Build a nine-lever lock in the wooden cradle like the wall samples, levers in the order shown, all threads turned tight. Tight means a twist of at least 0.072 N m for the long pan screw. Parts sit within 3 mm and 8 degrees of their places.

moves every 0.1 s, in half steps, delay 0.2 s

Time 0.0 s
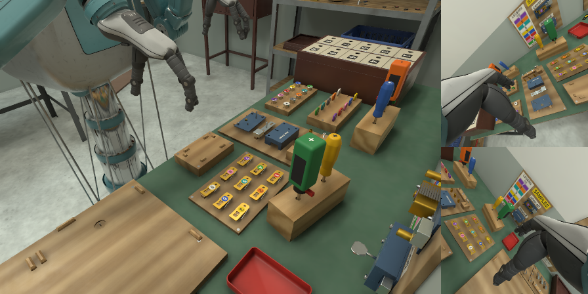C539 R473555355500600500591500459096t515488623i521606624m504606625e394538331 L500556450500600500409500541096t515512623i521394624m504394625e455562501

hold
B500501495
B499502483
B498504467
B498506453
B497507441
B497508434
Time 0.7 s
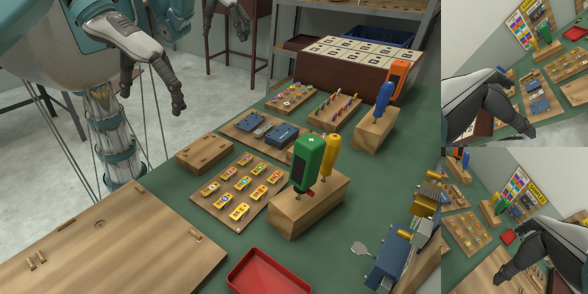C539 R466555352500600500588500452096t515488623i521606624m504606625e388538333 L500556444500600500412500548096t515512623i521394624m504394625e457562499

B497508431
B497508433
B497508439
B498506449
B498504462
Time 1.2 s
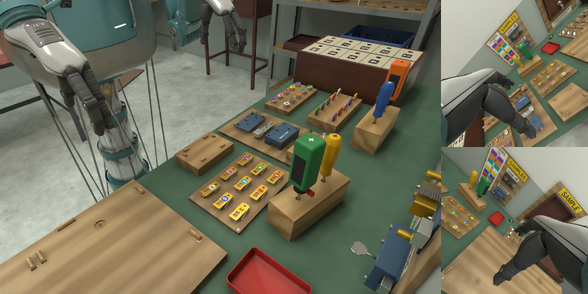C539 R441555342500600500573500432096t515488623i521606624m504606625e361538343 L497556423500600500426500568096t515512623i521394624m504394625e469562487

B499503478
hold
hold
hold
hold
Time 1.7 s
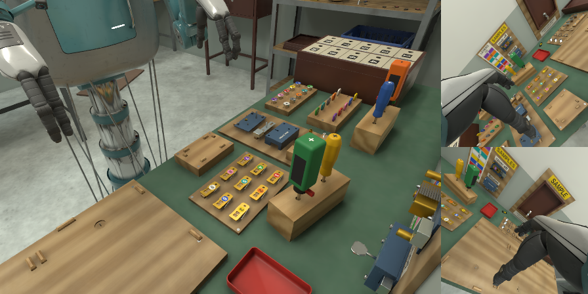C539 R431555340500600500566500425096t515488623i521606624m504606625e349538351 L495556416500600500433500575096t515512623i521394624m504394625e474562480

hold
hold
hold
R500508500e503512504 L500506500e498508498
R500522500e505530507 L500520500e497522496
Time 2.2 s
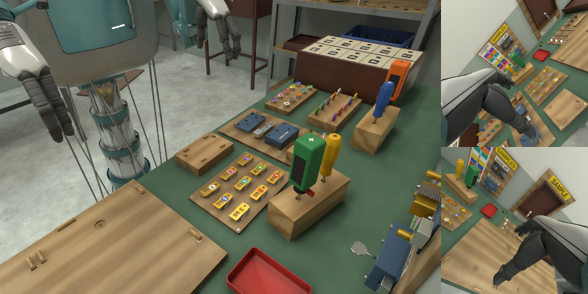C539 R431555340500600500567500425096t515488623i521606624m504606625e349538350 L495556416500600500433500575096t515512623i521394624m504394625e473562481

R500538500e507550507 L500538500e495538497
R500548498e505560509 L500550500e494548501
R500556500e504562512 L500558498e491550505
R500550500e505556507 L500550498500500500500e494548501
R500544500500500500500e506552503 L502546500e495546493
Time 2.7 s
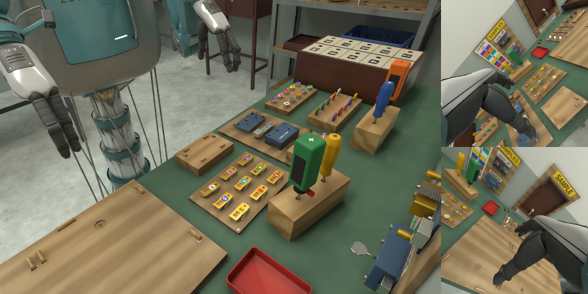C539 R431564340500600500566500425096t515488623i521606624m504606625e350547352 L495565416500600500433500575096t515512623i521394624m504394625e472569481

R500544500e506552503 L504546497502500502500e497546492
R500542500e506552503 L502548498e499544494
R500538500e508552503 L502546498502500502500e501544496
R500530500e512550500 L500540498e505542489
R500516500e514538500 L502524498e506530487
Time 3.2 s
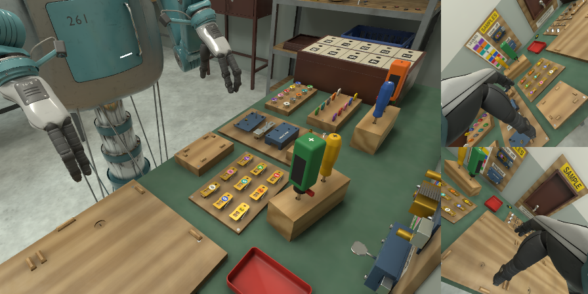C539 R431576340500600500566500425096t515488623i521606624m504606625e351562354 L495578415499600501433498575096t515512623i521394624m504394625e471581480

Re508518501 L500506500
hold
hold
hold
hold
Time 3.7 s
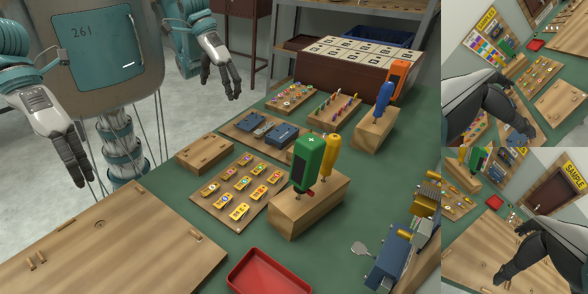C539 R431579340500600500566500425096t515488623i521606624m504606625e353570354 L495581415499600501433498575096t515512623i521394624m504394625e472588478

L512510511t500497501i500503501m500503500e515498522
L525518523500498500500t500492501i500508501m500509500e525496547
L540528539500494500500t500488501i500511501m500512500e514496569
L548536552500492500500t500493500i500509500m500505500
L553546559500492500500t500491501i500505501m500502500
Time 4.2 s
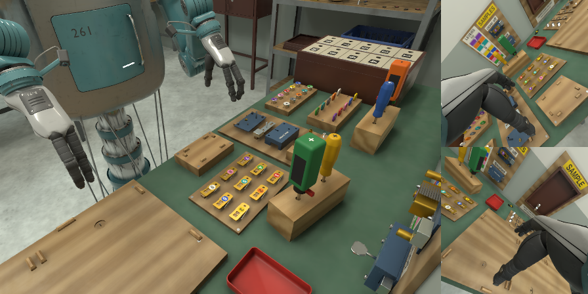C539 R431579340500600500566500425096t515488623i521606624m504606625e353570354 L499584418499600502433498574091t515507624i521400626m504400625e474587483

L557552561500490498500t500499500i500501500m500502500
L559556560498490498500t500493500i500503500
L554560557498490498500t500483500i500511500m500506500
L547566550500490498500t500500499i500501500m500503500
L540570543500490498500t500505500
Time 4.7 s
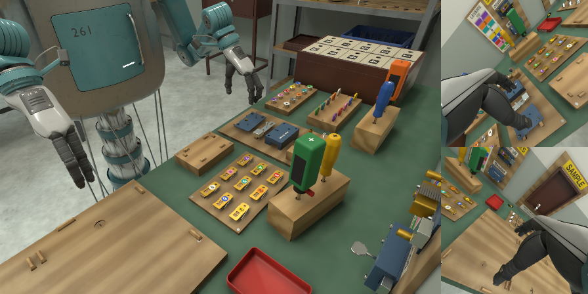C539 R431579340500600500566500425096t515488623i521606624m504606625e353570354 L513597434499600501427499568074t515496625i521409626m504406625e471585504

L528566530500492498500
L517558518
L507544507
L500530502500498500500
L498516500
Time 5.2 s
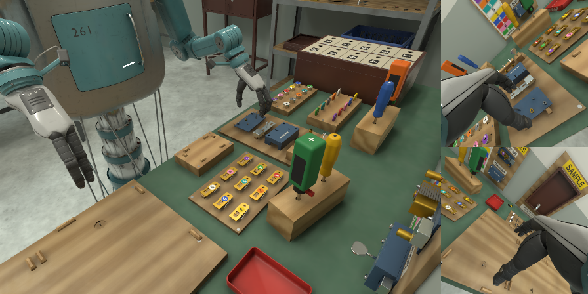C539 R431579340500600500566500425096t515488623i521606624m504606625e353570354 L521613442499600500423499563074t515498625i521409626m504408625e463583514

hold
hold
L500512498500500498500t500499500i500501500m500503500
L500526498i500499500m500501500
L500532500t500495500i500502500m500502500
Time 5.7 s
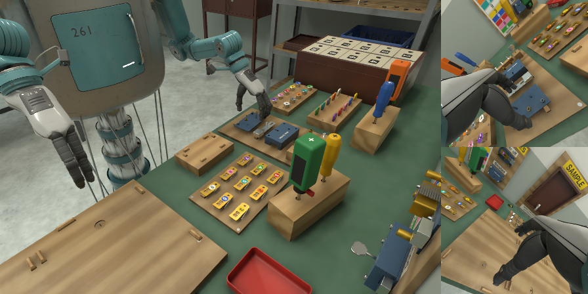C539 R431579340500600500566500425096t515488623i521606624m504606625e353570354 L521616442500600500422500563074t515498625i521409626m504408625e461583515

L500528500t500497500m500501500
L500524500i500501500m500502500
L500520500m500501500
L500512500t500499500
Lt500493500i500504500m500502500
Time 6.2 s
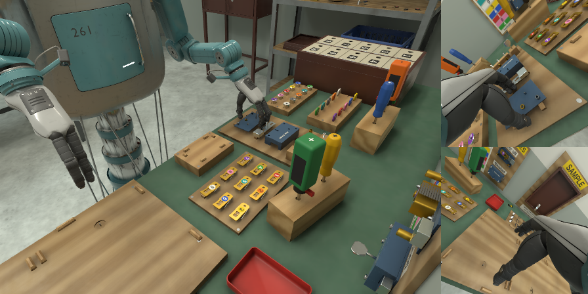C539 R431579340500600500566500425096t515488623i521606624m504606625e353570354 L521624442500600500422500563069t515495625i521410626m504411625e459584515

Lt500488500i500507500m500504500
Lt500488500i500508500m500505500
L500504500t501488499i500508500m500506500
L500504500t501488498i500508499m500506499
Li500508499m500506499
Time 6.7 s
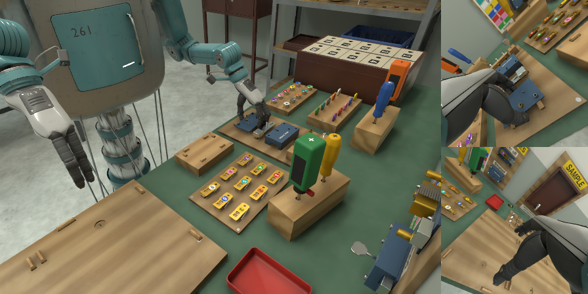C539 R431579340500600500566500425096t515488623i521606624m504606625e353570354 L521624442500600500422500563057t515487625i521416626m504415625e459584515

Lt500488498i500509499m500507499
Li500509500
Lt500487499
hold
L498492500
L495474497
L483458478500502500500
L459454453
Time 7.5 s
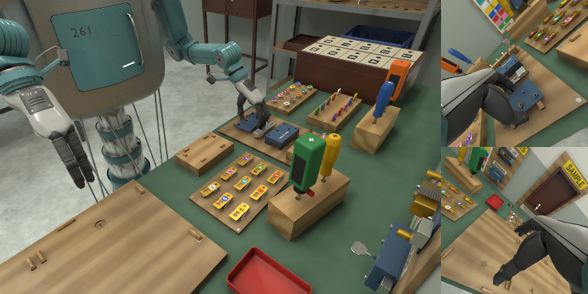C539 R431579340500600500566500425096t515488623i521606624m504606625e353570354 L521624442500600500422500563054t515487624i521418626m504417625e459584515

L440462434500502500500
L429474423500504500500e489518449
L426486419e502514455
L426494417500504500500e514510458
L426500417500504500500e520508455
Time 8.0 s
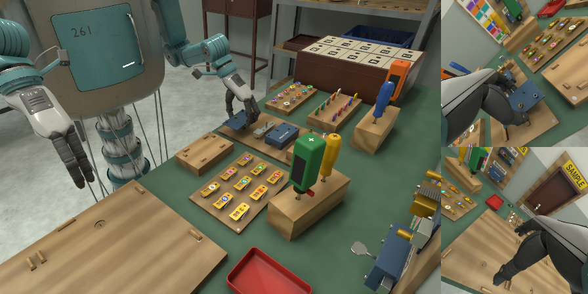C539 R431579340500600500566500425096t515488623i521606624m504606625e353570354 L509615429500600500423500564054t515487624i521418626m504418625e457587506

L426500419500504500500e530506451
L433502428500504500500e525504450
L443502441e522502455
L460506457e518500467
L479514477e510500484
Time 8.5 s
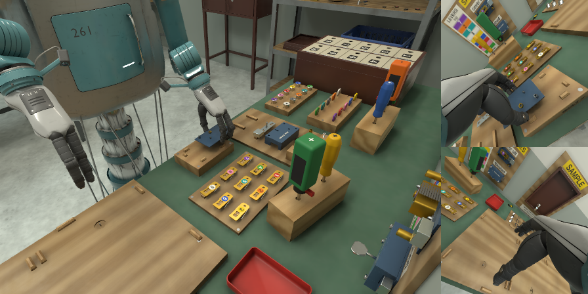C539 R431579340500600500566500425096t515488623i521606624m504606625e353570354 L490614408501600501425500567054t515487624i521418626m504418625e462589493

L491516493
hold
L500500500
hold
hold
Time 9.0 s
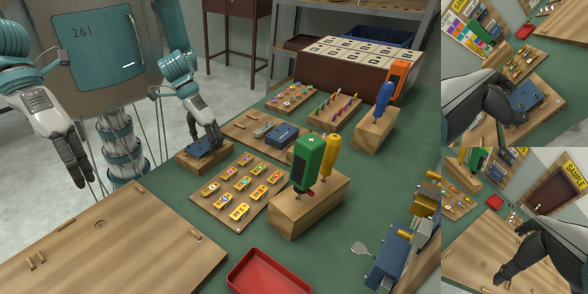C539 R431579340500600500566500425096t515488623i521606624m504606625e353570354 L484617403501600501426500567054t515487624i521418626m504418625e464589489

L500506502500500502500
L500514502t501490499i499506499m500504499
L500512502t500496500i500502500m500502500
Lt500501500i500499500m500499500
Lt500501500i500498500m500498500
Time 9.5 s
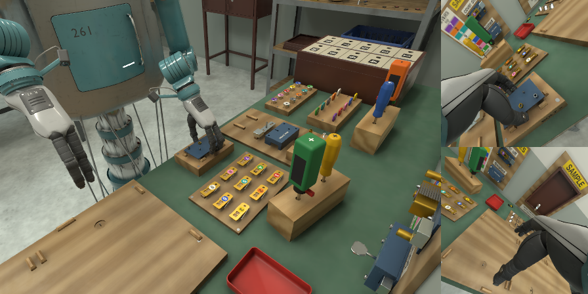C539 R431579340500600500566500425096t515488623i521606624m504606625e353570354 L484619403500600501426499567054t515487624i521418626m504418625e464589490

Lt500502500i500498500m500498500
Lt500502500i500497500m500497500
Lt500507500i500494500m500495500
Lt500506500i500493500m500496500
Lt500504500
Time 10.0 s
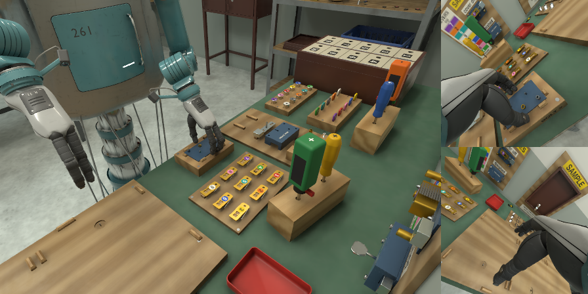C539 R431579340500600500566500425096t515488623i521606624m504606625e353570354 L484619403500600501426500567060t515490624i521415626m504415625e464589490

Li500499500
Li500502500
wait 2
L500486500
L500472500e517498492
L500468500e521496491
L500474500
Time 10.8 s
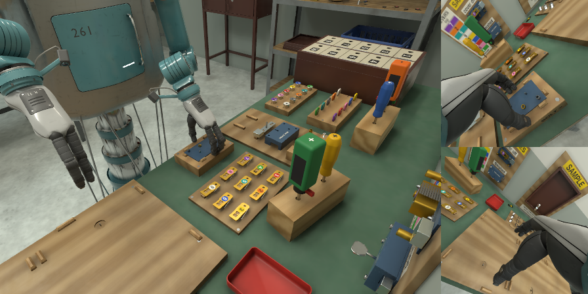C539 R431579340500600500566500425096t515488623i521606624m504606625e353570354 L484618403500600501426499567069t515495624i521411626m504411625e464589490

hold
hold
L500500500
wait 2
Li500499500m500501500
Lt500504500i498495500m500511498
Lt500510500i496489500m501533481
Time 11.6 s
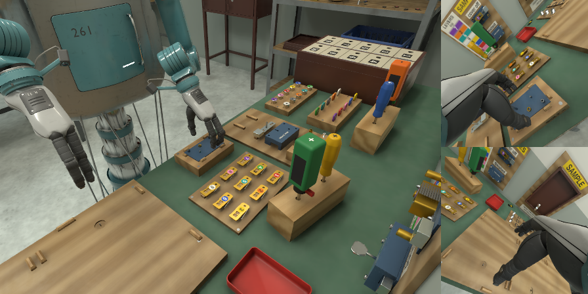C539 R431579340500600500566500425096t515488623i521606624m504606625e353570354 L484613403500600501426499567069t515495624i521411626m504411625e467589488

Lt500515499i495488499m501540463
Lt500513499i496489498m502532458
Lm501514471
hold
Lm500501494
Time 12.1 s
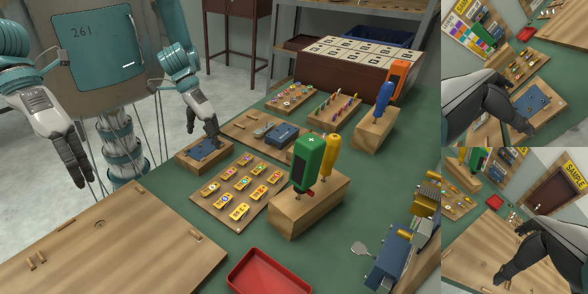C539 R431579340500600500566500425096t515488623i521606624m504606625e353570354 L484613403500600501426499567070t515511623i516396624m506455585e467589488

Lm500500495
L506494503500506500500t500491502i500505502
L519488509500516500500t501486502i500511502
L532488516500526502500t501486501i500511501
L539492519500532502500t500491500i500512500
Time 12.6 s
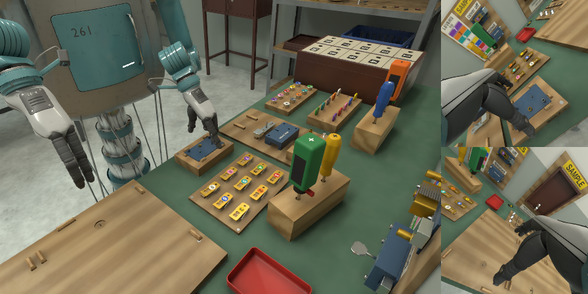C539 R431579340500600500566500425096t515488623i521606624m504606625e353570354 L485612403500600501428499569066t515508624i515397625m506457574e467589489

L539494519500536500500i500510500
L535496517500536500500i500512500
L532498516498536500500t500499498i500511500
L532498514498536500500t500493499i500511499
L530498514500536500500t500489500i500510500
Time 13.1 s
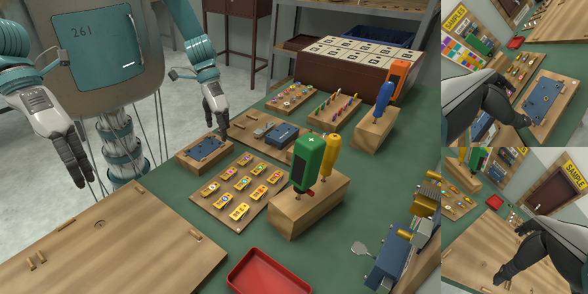C539 R431579340500600500566500425096t515488623i521606624m504606625e353570354 L494610408500600501452499588044t515496625i515417626m506457574e480584497

L528500514500536502500t500489500i500505500
L528500514500536502500t500489500i500504500
L528500514500536500500t500501500
L528500514500536500500t500498500i500507499m500500499
L528500512500536500500t500498500i499501500m500499500
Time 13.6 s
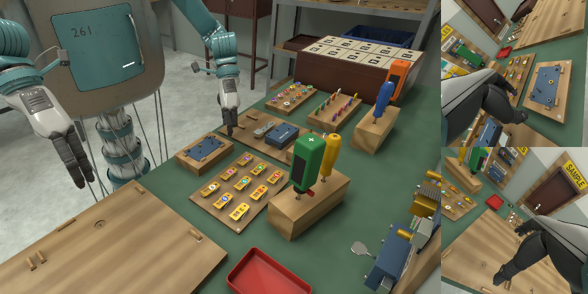C539 R431579340500600500566500425096t515488623i521606624m504606625e353570354 L502610411500600501483499599025t515482624i516427625m506457574e493575505

L526500513500536502500t500495500
L526500515500536502500t500499500m500500501
L528500514500536500500t500495499i500505499m500500499
L528502514498536500500t500498500i500499500m500500501
L530502514498536500500t500496500i501503500m500500501
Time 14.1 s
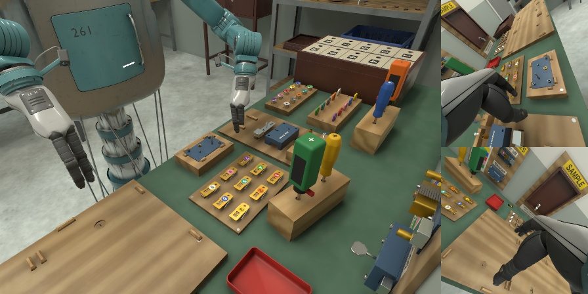C539 R431579340500600500566500425096t515488623i521606624m504606625e353570354 L510610415500600501516499599023t515480625i515429625m506456574e503566508

L530500514500536500500t500499500i500497500m500500501
L532502516500536500500i500499500
L535504517500536500500t500501500
L537506519500536500500
L541508521500536500500
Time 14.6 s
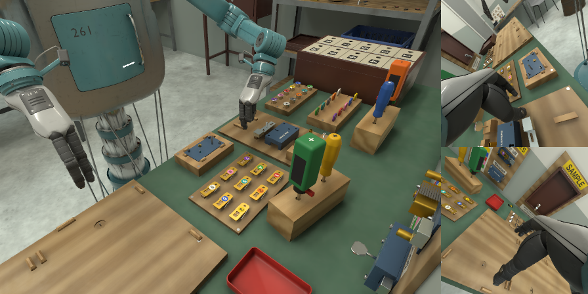C539 R431579340500600500566500425096t515488623i521606624m504606625e353570354 L518610419500600500547500588019t515477624i515429625m506457574e509561506

L534514515500528500500
L519520509500516500500
L506520503502508500500
hold
hold
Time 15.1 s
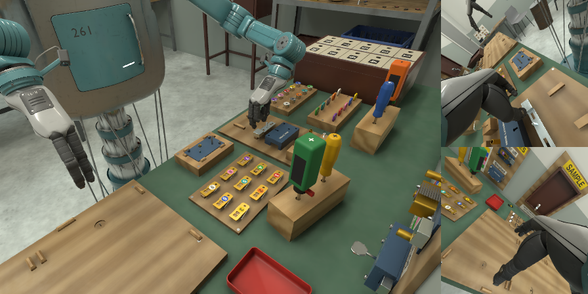C539 R431579340500600500566500425096t515488623i521606624m504606625e353570354 L526614423499600500567501575020t515478624i515429625m506457574e511560500

hold
L500510500498498498500
L500522500
L500526500500500498500
L500524498
L500520498
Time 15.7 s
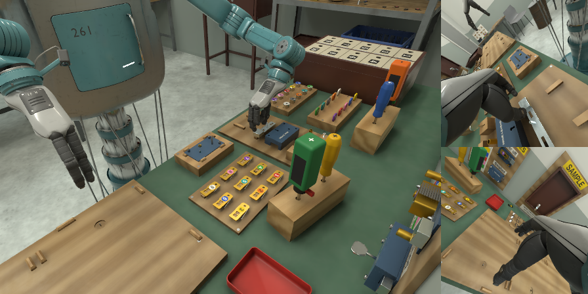C539 R431579340500600500566500425096t515488623i521606624m504606625e353570354 L526617423500600500567500575020t515478624i515429625m506457574e511561500

L500516500
L500510500
hold
hold
Lt500497500i500502500
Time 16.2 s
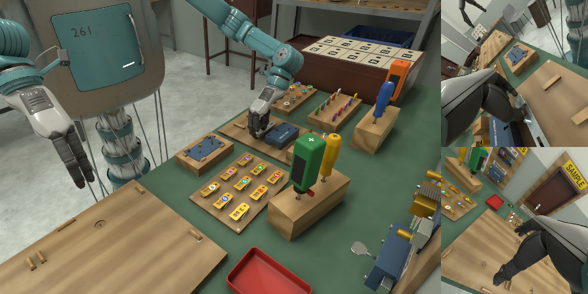C539 R431579340500600500566500425096t515488623i521606624m504606625e353570354 L526622422501600500567500574020t515478624i515429625m506457574e510563498

Lt500495500i500504500
hold
Lt500496500i500504500
Lt500496500i500504500
Lt500496500i500504500
Lt499500500i499500500
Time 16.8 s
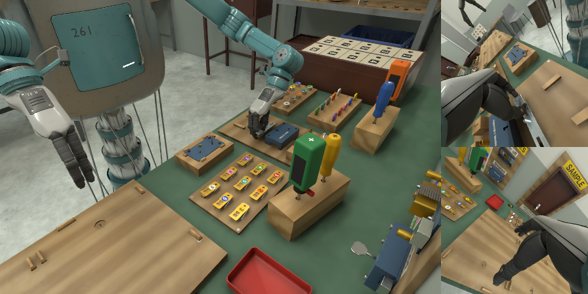C539 R431579340500600500566500425096t515488623i521606624m504606625e353570354 L526622422501600500567500574014t515473624i516433625m506457574e510563498

Lt501488496i502512496m500500499
Lt502475491i504524491m500500497
Lt504467486i506532486
Lm500500497
Lt504468486i505531486m500500497
Lm500500497
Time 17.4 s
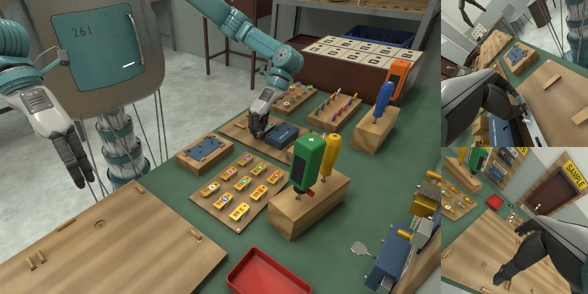C539 R431579340500600500566500425096t515488623i521606624m504606625e353570354 L526622422501600500567500574009t515470624i516436625m506457572e510563498

Lm500500497
hold
Lm500500497
L498490500
L496474499m500500497
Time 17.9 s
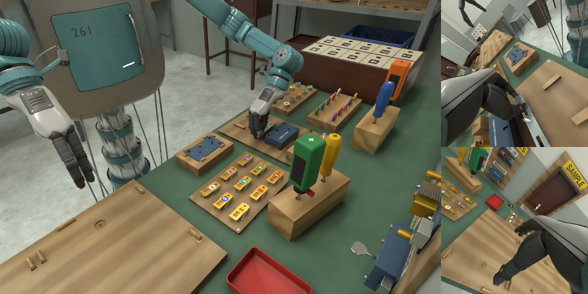C539 R431579340500600500566500425096t515488623i521606624m504606625e353570354 L526622422501600500567500574008t515470624i515435625m506456568e510563498

L484458490
L462448475
L440450460m500499498
R500500500 L423462452500500502500
L416474447
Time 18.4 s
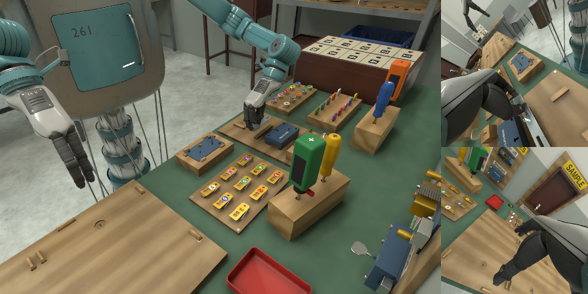C539 R431579340500600500566500425096t515488623i521606624m504606625e353570354 L520613419501600500567499574008t515470624i515435625m506456564e511561499

L414480445
L414486445
L414490445
L414492447
L416494449
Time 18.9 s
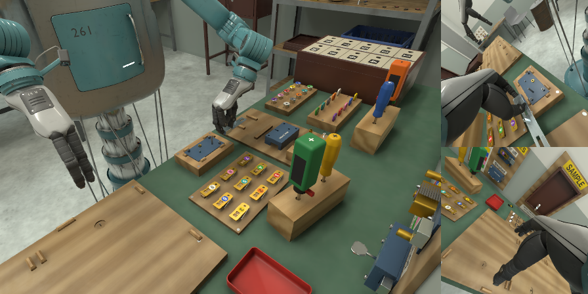C539 R431579340500600500566500425096t515488623i521606624m504606625e353570354 L498607405500600500567500574009t515470624i515435625m506455563e508566492

L427496454500500502500
L438498460
L458504472
L478512487
L492512497
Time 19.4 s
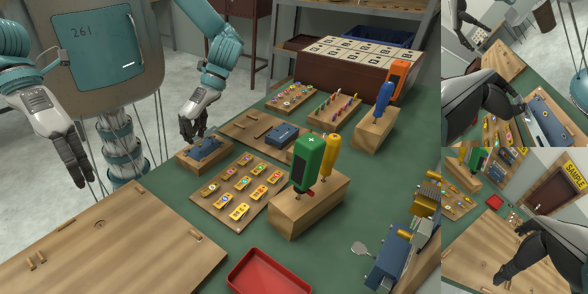C539 R431579340500600500566500425096t515488623i521606624m504606625e353570354 L479606393499600501567500574009t515470624i515435625m506455563e503571479

L498506500
hold
hold
L504508499
L506516501502498500500
L504520501
